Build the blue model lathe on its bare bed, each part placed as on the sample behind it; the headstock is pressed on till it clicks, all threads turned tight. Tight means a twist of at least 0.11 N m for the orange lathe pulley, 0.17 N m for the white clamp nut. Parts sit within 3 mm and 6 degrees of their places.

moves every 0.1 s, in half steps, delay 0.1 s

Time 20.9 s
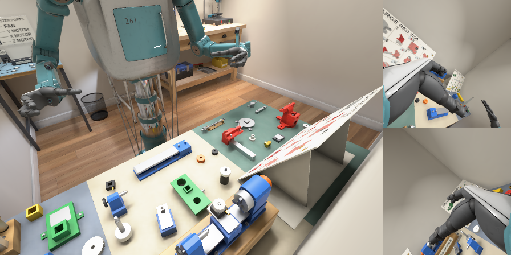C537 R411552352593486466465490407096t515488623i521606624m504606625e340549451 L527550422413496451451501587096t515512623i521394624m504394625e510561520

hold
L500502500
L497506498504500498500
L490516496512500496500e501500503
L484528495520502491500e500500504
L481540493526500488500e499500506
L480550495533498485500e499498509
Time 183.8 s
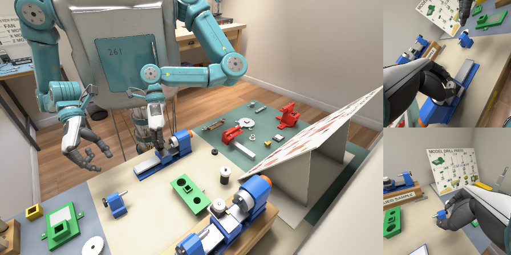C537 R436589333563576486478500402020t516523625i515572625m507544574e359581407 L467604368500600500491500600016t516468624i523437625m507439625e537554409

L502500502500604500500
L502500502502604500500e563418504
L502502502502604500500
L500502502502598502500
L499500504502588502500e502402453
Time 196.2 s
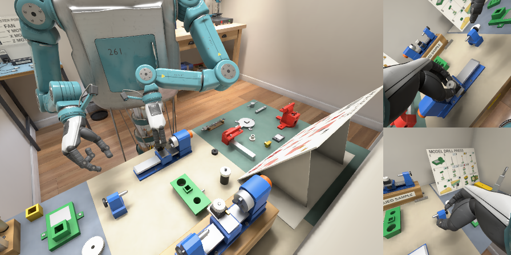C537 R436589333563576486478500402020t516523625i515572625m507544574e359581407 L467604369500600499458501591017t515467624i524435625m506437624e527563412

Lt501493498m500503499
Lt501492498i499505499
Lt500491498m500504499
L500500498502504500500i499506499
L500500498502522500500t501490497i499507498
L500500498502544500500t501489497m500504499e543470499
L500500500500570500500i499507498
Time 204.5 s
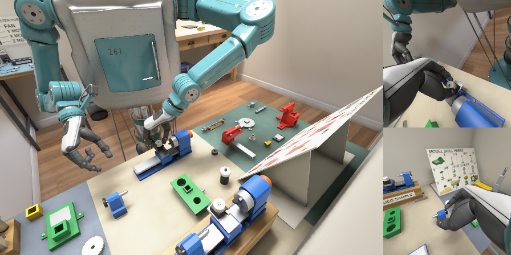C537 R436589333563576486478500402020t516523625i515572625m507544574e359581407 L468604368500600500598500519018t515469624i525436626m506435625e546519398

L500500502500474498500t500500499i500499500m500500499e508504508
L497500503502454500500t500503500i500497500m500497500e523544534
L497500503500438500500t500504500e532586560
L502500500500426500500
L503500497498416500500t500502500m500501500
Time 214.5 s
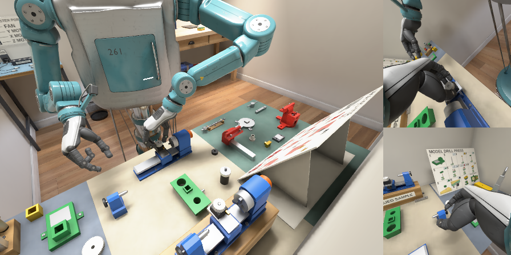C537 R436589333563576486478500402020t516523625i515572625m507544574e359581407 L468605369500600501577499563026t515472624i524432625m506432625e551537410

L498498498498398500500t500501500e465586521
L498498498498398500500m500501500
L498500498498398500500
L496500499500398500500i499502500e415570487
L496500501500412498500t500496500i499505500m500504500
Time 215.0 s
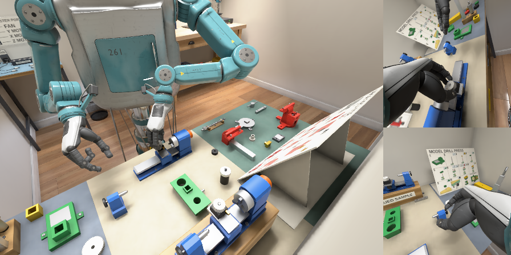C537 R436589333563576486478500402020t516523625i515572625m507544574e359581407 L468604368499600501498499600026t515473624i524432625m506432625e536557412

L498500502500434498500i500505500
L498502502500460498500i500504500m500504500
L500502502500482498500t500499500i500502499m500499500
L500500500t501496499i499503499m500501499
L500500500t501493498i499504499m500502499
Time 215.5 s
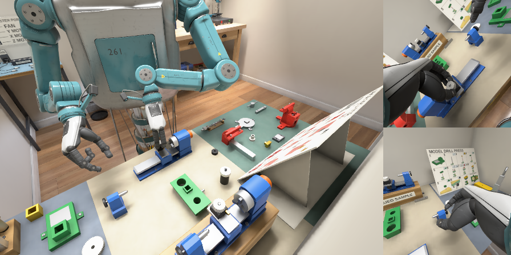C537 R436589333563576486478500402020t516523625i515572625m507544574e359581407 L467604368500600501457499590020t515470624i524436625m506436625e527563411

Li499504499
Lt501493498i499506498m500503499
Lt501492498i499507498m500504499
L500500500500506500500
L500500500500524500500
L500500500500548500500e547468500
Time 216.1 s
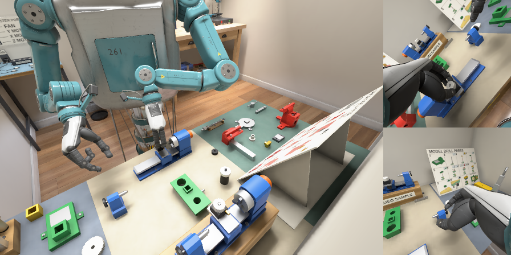C537 R436589333563576486478500402020t516523625i515572625m507544574e359581407 L467604368500600501460499592017t515469624i524437625m506438624e529562412

L502500500500576500500t501491498
L502500500500594500500
L502500502502602502500t501490497i499507498e579428511
L500500502502602502500t501489497i499508498m500504499
L502502502502602502500t501487496i498509497m500505498e550414489
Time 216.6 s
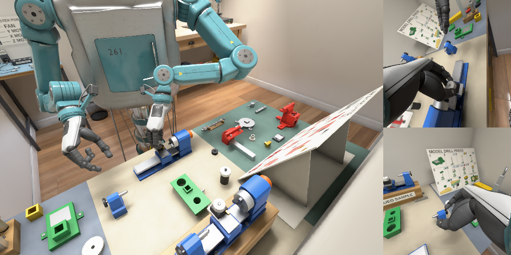C537 R436589333563576486478500402020t516523625i515572625m507544574e359581407 L468605368501600500541499591016t516468624i524437625m506438625e547546413

L502502502502600502500
L500500502502590502500
L500500502502580502500
L500500502502570500500t500493498i499505499m500503499
L502500500500560500500t500499500i500501500m500501500
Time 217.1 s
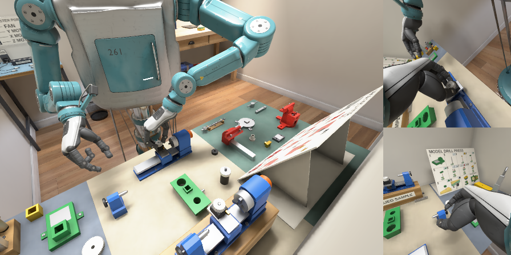C537 R436589333563576486478500402020t516523625i515572625m507544574e359581407 L468605368500600500593500536016t515468624i524436625m506437625e549524402

L502500500500544500500t500501500i500499500m500499500
L500500502500524500500t500502500i500499500m500499500
L500500502500498500500t500499500i500500499e497490495
L500502502500474500500t500500499i500499500e502490500
L497500503502454500500t500502500i500498500m500498500e519526525
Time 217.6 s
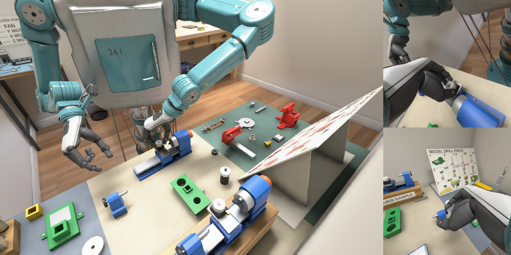C537 R436589333563576486478500402020t516523625i515572625m507544574e359581407 L468605368500600500598500521019t516469624i524435625m506435625e546518398

L499500504502440500500i500498500m500498499e531576554
L502500500500430500500
L502500498498418498500
L498500498498406498500m500501500
L498500498498400500500e468586526
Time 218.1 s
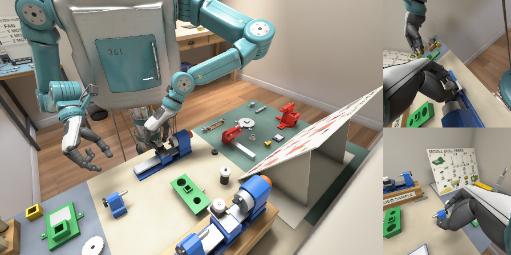C537 R436589333563576486478500402020t516523625i515572625m507544574e359581407 L468605369501600501568499573024t515471624i524433625m506432624e550540411

L498498498498398500500
L498498498498398500500
L498500500498398498500t500501501m500499501e419574486
L498500502500410498500t500497501i500504500m500503501
L498500502500430498500
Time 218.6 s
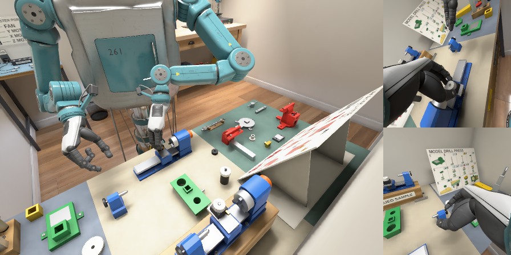C537 R436589333563576486478500402020t516523625i515572625m507544574e359581407 L468604368500600501485499599024t515472624i524433625m506433625e533559411

L498500502500456498500i500505500m500505500
Lt500496498i500501499m500501499
L498502500500508500500t501490497i499504499m500503498
L500502500500532500500t502486495i499506498m500505497e531476499
L502500500500560500500t502489497m500504499
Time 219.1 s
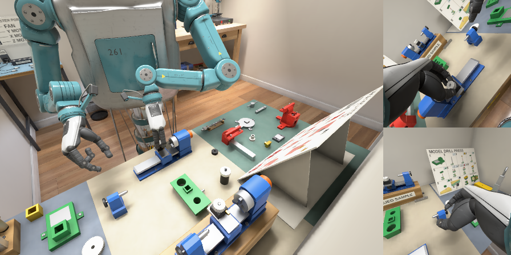C537 R436589333563576486478500402020t516523625i515572625m507544574e359581407 L467605368500600501464499593017t515468624i524435625m506437624e530561411

L500500500500584500500t501491497m500503499
L500500500500598500500e579432511
L500500502500602502500t500489497i498507498m500504499
L502500502502602502500t501487497i498508498
L502500502502602502500t501487496m500505498e541412480
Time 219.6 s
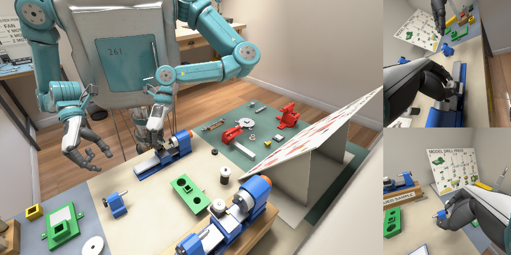C537 R436589333563576486478500402020t516523625i515572625m507544574e359581407 L468605368501600500540500592016t515467624i524435625m506438625e548544413

L500500502502596502500i499509497
L499500504502584502500
L499500506502576500500t501490497i499508498
L499500504502566500500t501496499i499503499m500502499
L502500502502556500500t501500500i500499500m500501500
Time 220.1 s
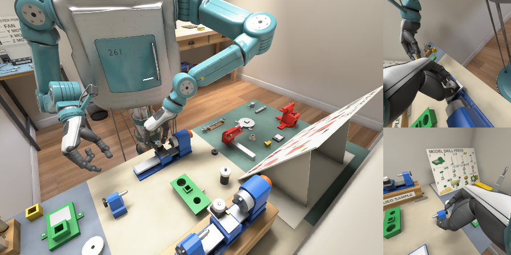C537 R436589333563576486478500402020t516523625i515572625m507544574e359581407 L468605368500600500593500537016t514466624i524435625m506436625e548521400

L502500502502536500500t501501500i500498500m500499500
Lt501500500i500500501m500501500
L499500504500488498500t501501500i499500500m500499500e507506508
L499500506500466498500t501503500i500498500m500498500e516520520
L496502507502446500500i500497499m500497499e529562545
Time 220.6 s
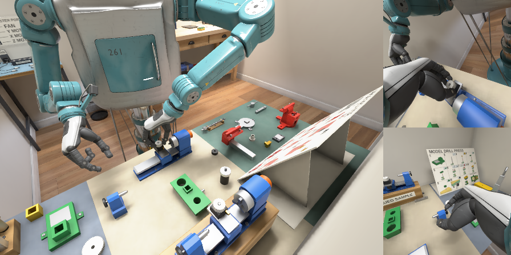C537 R436589333563576486478500402020t516523625i515572625m507544574e359581407 L468604368501600500596499527021t515469624i523432626m506434625e547519399

L497502503502434500500i500498500e529590562
L502502500500424500500i500501500
L502500498498414498500
L500500498498404498500m500501500
L498498498498398500500e460584516
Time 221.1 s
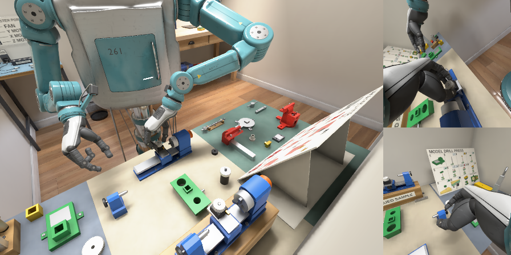C537 R436589333563576486478500402020t516523625i515572625m507544574e359581407 L468605369501600501556498583024t515470624i524432625m506432624e549542413

L498498498498396500500t500502500
L498500498498396500500
L496500501498400500500t500499501i500503500m500501501e415568485
L498500502500418498500t500497501i500505500m500503501
L498500500500440498500i500505500m500504501
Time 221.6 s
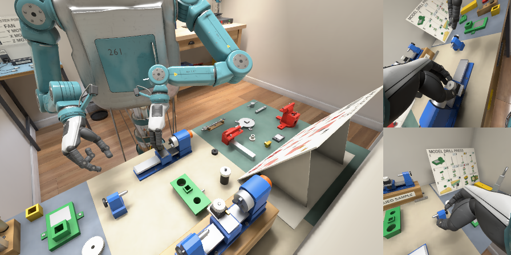C537 R436589333563576486478500402020t516523625i515572625m507544574e359581407 L467604368499600500479500598023t515471624i524433626m506433625e532560411

L498502502500466498500t500499500i500501500m500501500
Lt501493498i500503499m500502499
Lt501489496i499505498m500503498
L500500500t500494498i499503499m500502499
L500500500500500500500t500493498i499505499m500503499
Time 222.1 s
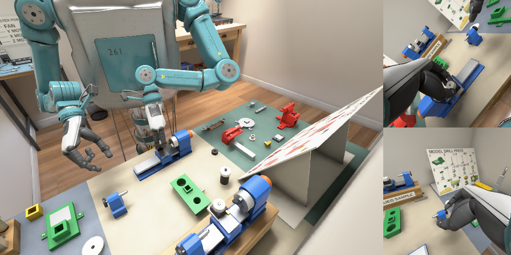C537 R436589333563576486478500402020t516523625i515572625m507544574e359581407 L467605369500600501459499591017t515468624i524436625m506436625e527562411

Lt500492498i499506499
Lt501490498i499507499m500504499
L500500500500510500500i499507498
L502500500500530500500
L502500498502556500500m500503499
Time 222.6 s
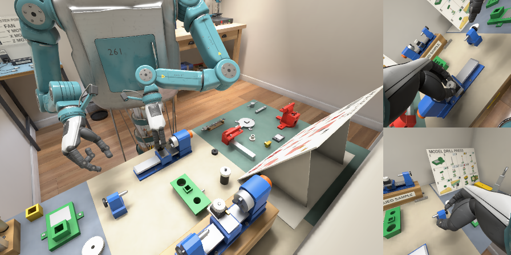C537 R436589333563576486478500402020t516523625i515572625m507544574e359581407 L467605368500600500463500593016t515468624i524436626m506437625e530561411

L502500498502582500500t500491497i499505498m500502499e576444509
L502500500500596502500i499506498
L502500500500602502500t500490497m500503499e576424509
L502500500500602502500t501487496i499508498m500505498
L502500500502602502500t501486496i499509498
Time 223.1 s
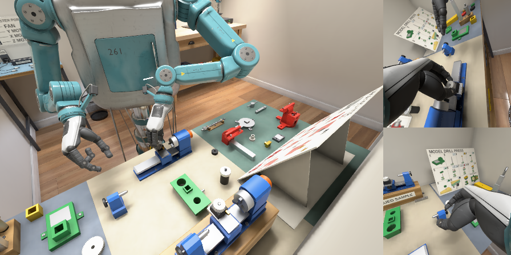C537 R436589333563576486478500402020t516523625i515572625m507544574e359581407 L468605368501600501539499592016t515467624i524436625m506437625e548545413

L500500502502596502500e524410466
L500500500502586502500
L500500502502576502500t501488496i499508497
L500500500502566502500t501495498i499503499m500503499
L502500500500556502500t501500500i500499500m500499500
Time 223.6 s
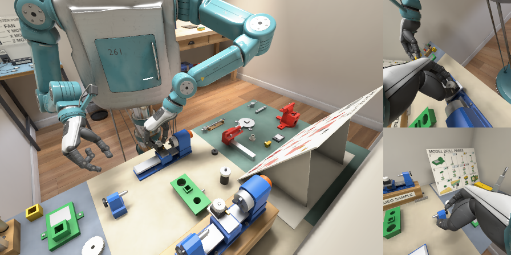C537 R436589333563576486478500402020t516523625i515572625m507544574e359581407 L468605368500600501594500533016t514467624i524436625m506437625e548522401

L500498500500538500500t501501500i500498500
L500500500500518500500
L500500500500492500500t500501500m500499500
L499500504500468500500t500502500i500498500m500497500e511508513
L497500505502448500500t500503500i500497500m500496500e527554543
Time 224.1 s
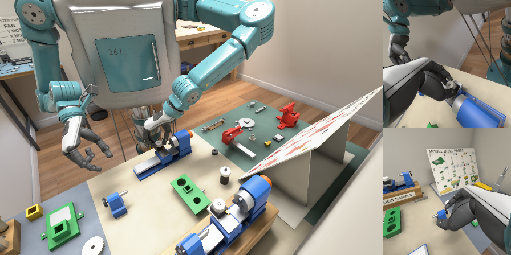C537 R436589333563576486478500402020t516523625i515572625m507544574e359581407 L468605368500600500597500523020t515469624i524434625m506435625e547520399

L500500502502434500500i500498500
L502500498500426498500t500501500m500500499
L500500498498416498500t500502500m500501500
L498500498498404498500
L500498498498398500500
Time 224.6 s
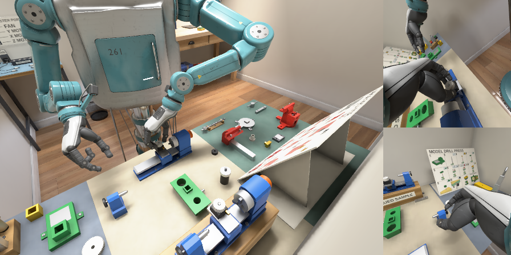C537 R436589333563576486478500402020t516523625i515572625m507544574e359581407 L468605369500600502564499576025t515472624i524432625m506432625e549542412

L498498498498398500500
L498500500498398498500m500503500e428574490
L498500500500400498500t500499500i500502500
L498500500500416498500t500496500i500505500m500504500
L498500502500438498500m500505500
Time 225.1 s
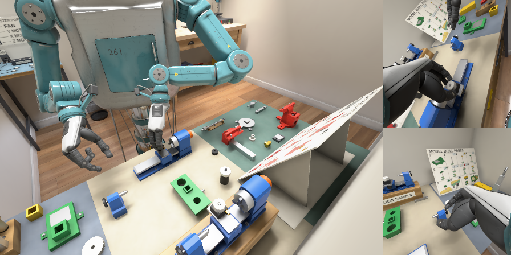C537 R436589333563576486478500402020t516523625i515572625m507544574e359581407 L468604368499600501480499598025t515473624i524433625m506434625e532560412

L498500502500464498500t500496500i500505500
L498502502500488498500t501497499i499502499m500501499
L498502500500516498500t501493498i499503498m500502498e515486495
L500502500500540500500t502490497i499504498m500503498
L502500500500568500500i499505499
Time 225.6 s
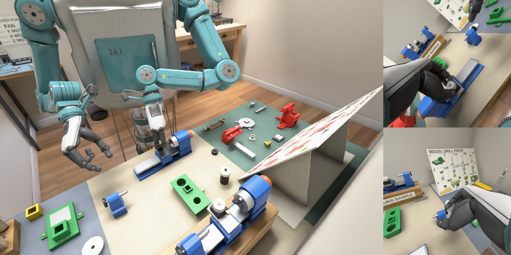C537 R436589333563576486478500402020t516523625i515572625m507544574e359581407 L467605368500600501466499594017t515469624i524436625m506438624e531561412

L502500500500590502500t501491498i499506499m500504499e579442511
L500500500500600502500t500490498i499507499
L500500502500602502500t500489497i499508498m500505499e571422505
L500500502502602502500t500488496m500505498
L502500502502602502500
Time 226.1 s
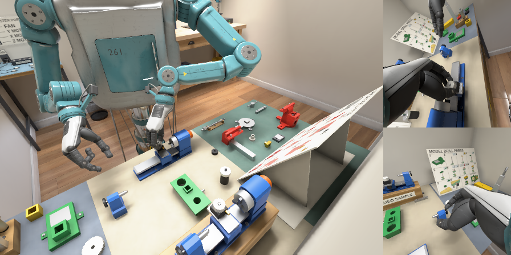C537 R436589333563576486478500402020t516523625i515572625m507544574e359581407 L468605368501600500545499589016t516467624i524436625m506438625e549543413

L502500502502592502500
L500500502502582502500e499412449
L499500504502572502500t500493498i499506498m500504498
L502500502500562502500t500498500i500502500m500502500
L502500500500550500500t501501500i500499500m500499500
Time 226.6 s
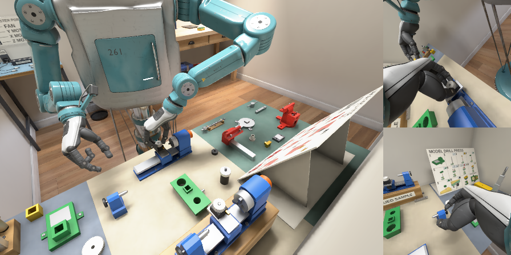C537 R436589333563576486478500402020t516523625i515572625m507544574e359581407 L468605368500600500594500534016t514467623i524436625m506437625e548523401

L500500502500530500500t501501500i500498500
L500500502502508500500t500499500i500500499m500501500e493492492
L500500500502480498500t500500499i500499500m500500499e500488498
L500500502500460498500t500502499i500497500m500498499e510508512
L497502505500444500500e527558545
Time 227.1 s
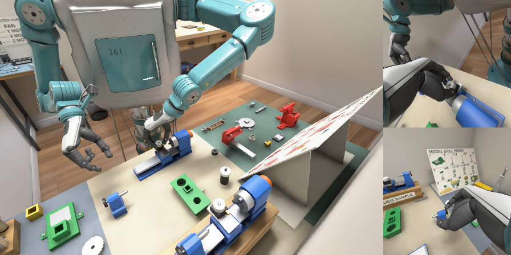C537 R436589333563576486478500402020t516523625i515572625m507544574e359581407 L468605368500600501596500526019t515469623i524434625m506435625e547520400

L500500502500434500500t501502500i500499500m500498500
L502500498500426500500
L501500496500414498500
L498500498498402498500m500501500
L498498498498398500500e458584515
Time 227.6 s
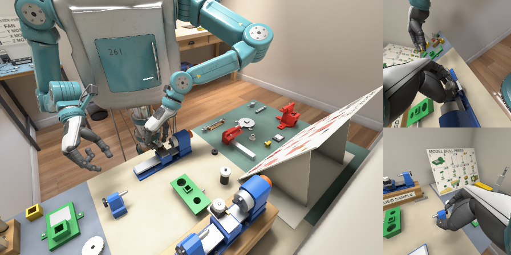C537 R436589333563576486478500402020t516523625i515572625m507544574e359581407 L468605369500600502560498580024t516471623i524432625m506432625e549543412

L498498500498398500500t500499500m500502500
L500500500498398498500m500503499
L498500502500404498500t499500501i500504500m500503500e417566486
L496500501500422498500t499499501i500505500m500504500
L496500499500446498500i500505500
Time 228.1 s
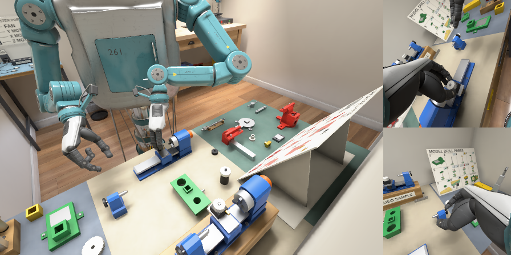C537 R436589333563576486478500402020t516523625i515572625m507544574e359581407 L468604368499600501476499597022t515471624i524434625m506435625e532560411

L498502500500472498500t500501500i499501500m500499500
Lt501497499i499502499m500500499
Lt501494498i499503499m500502499
L500500502500500500500t501495499m500502500
hold
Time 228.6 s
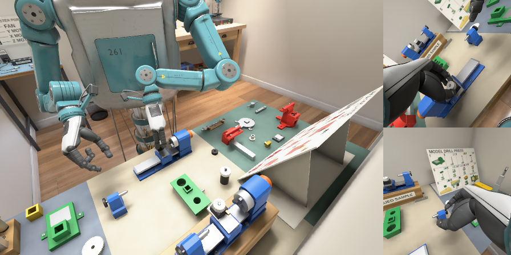C537 R436589333563576486478500402020t516523625i515572625m507544574e359581407 L467605368500600501459499591018t515469624i524436625m506437625e528563411

L500500500t500494499i499504499m500502500
Lt501493499i499505499m500503499
Lt501492498i499506498
L500502502498500500500t501491498i499507499m500504499
L500502502498512500500
L500500502500530500500e529480500
L502502500500552500500t501490497i499507498m500504498
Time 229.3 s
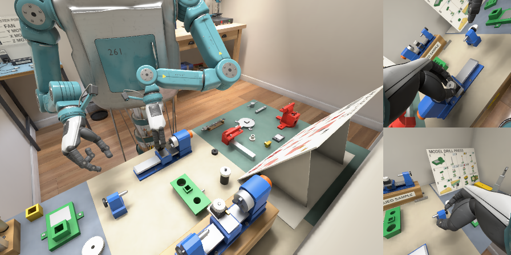C537 R436589333563576486478500402020t516523625i515572625m507544574e359581407 L467604368500600500467500595016t516468624i524436626m506438625e530561411

L500502500500572500500
L500502502500582500500t500491498e570442509
L502502502500584500500t500489497
L502500502502572500500t500487496i499508497m500505498
L502500500502556500500t500487496i499509497
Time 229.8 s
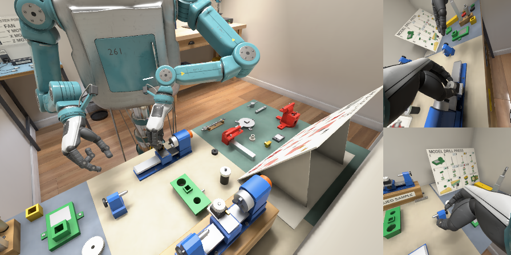C537 R436589333563576486478500402020t516523625i515572625m507544574e359581407 L468605368501600500533500594016t516468624i524436626m506438624e546548413

L500500500502534502500m500506498
L500500502500516502500
Lt499491497i499508498m500504498
Li499507498
Lt499490497i499508498m500505498
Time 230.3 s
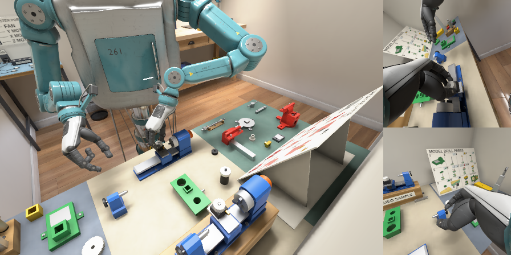C537 R436589333563576486478500402020t516523625i515572625m507544574e359581407 L468605368500600499548500588017t516468624i524436626m506437625e548544413

Lt500488496i498509497m500506498
hold
Lt500492498i499506499m500504499
Lt500498500i500501500m500501500
Lt500501500i500499500m500499500
Lt500502500i500499500m500499500
Lt500502500i500498500m500498500
Lt500503500i500498500m500498500
Li500497500m500497500
Li500498500m500498499
hold
Lt500501500
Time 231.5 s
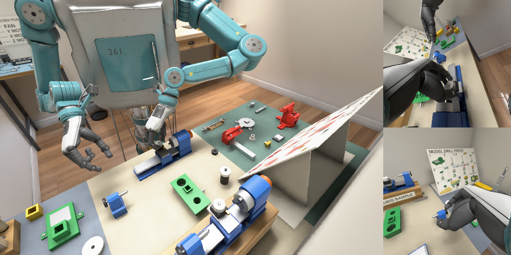C537 R436589333563576486478500402020t516523625i515572625m507544574e359581407 L468605369500600500548500588025t516472624i524432626m506433624e548544413

Lt500502500m500500501
Li500500499
Lm500500501
Lm500499500
hold
Lm500500501
L500500500500488500500t500498500i499501500m500502500
L500500500500474500500t500501500i499499500m500501500
L500500500500454500500i500501500e475532494
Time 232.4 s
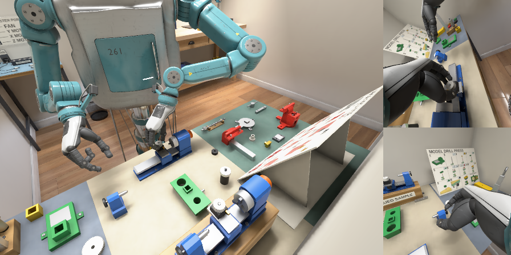C537 R436589333563576486478500402020t516523625i515572625m507544574e359581407 L468605369500600500540500592025t516473624i524432625m506433625e547546414

L500500500500436498500t500501500i500500501m500501500
L498500500500436500500t500497500i500504500m500505500
L498500500500450500500i500505500
L500500500500470498500t500497501i500506500m500505500
L500500500500486498500t500497501i500505500m500500499
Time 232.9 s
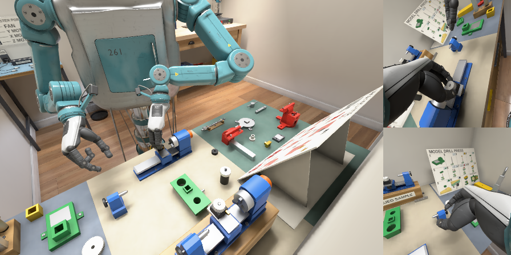C537 R436589333563576486478500402020t516523625i515572625m507544574e359581407 L467604368500600500494500600019t516471624i524436626m506437626e538556412

Lt500496501i500499500m500499500
L502502502500502500500t500498499i500503499m500502499
L502502502500504500500t500491497i499507498m500507498
L502502500500508500500t501485494i498512496m499511496
L500502500500524500500t502480493i497513496m499511496e520478500
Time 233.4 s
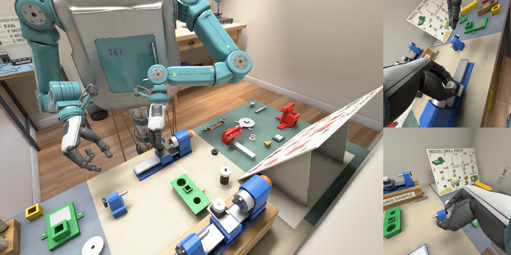C537 R436589333563576486478500402020t516523625i515572625m507544574e359581407 L467605368500600500498500600015t516468624i524437625m506439625e538556412

L500500502500548500500
L502500502500562500500
L502500502500566500500t499483495m500508497
L500500502500568500500t498482494i499513496
L500500502502568500500t498481493m500509496e531440489
